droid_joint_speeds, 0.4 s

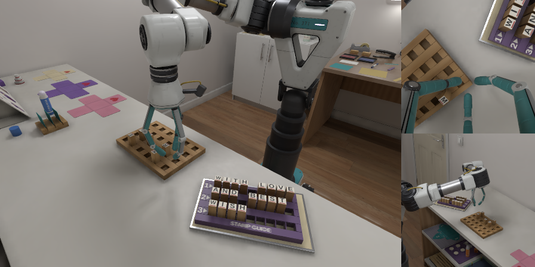R joints 116 35 -114 104 104 -75 47, 615 -137 94, 1 1 -100, 96 27 1, 27, tips 0 -20 200, 17 10 200, -18 10 200. Torso joints 277. Base. Camera 950 220 477, -66 -51 -56, -61 79 0

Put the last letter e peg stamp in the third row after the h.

[-0.01, 0.35, 0.00, 0.06, -0.08, -0.11, -1.41, 0.84, 0.000, 0.000, 0.000, 0.000, 0.000, 0.000, 0.000, 0.000, 0.000, 0.001, 0.000, 0.000, 0.000]
